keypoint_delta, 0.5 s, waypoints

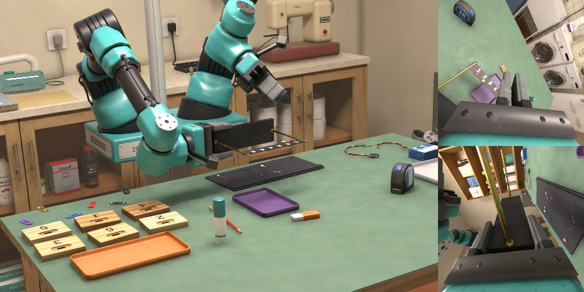R -11 470 1719, 85 1 53, -1 100 0, 60. L 116 350 1658, 60 56 -58, -31 -50 -81, 7. Camera 1401, -1 27 96, 100 5 0

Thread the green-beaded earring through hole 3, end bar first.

R500500500499508500501488500 L500537500502502504499497496
